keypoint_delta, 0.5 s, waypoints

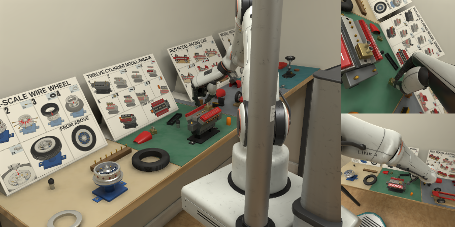R 116 575 1479, -5 96 26, -98 -9 17, 0, tips 21 56 176, 23 78 178, 9 63 91, -14 58 81, -31 59 73. Base. Camera 641, -2 38 92, 100 5 0

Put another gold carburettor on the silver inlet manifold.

R489408441514500493517500503t501514495i502486495m500500498r500502499l500500500 B500500500
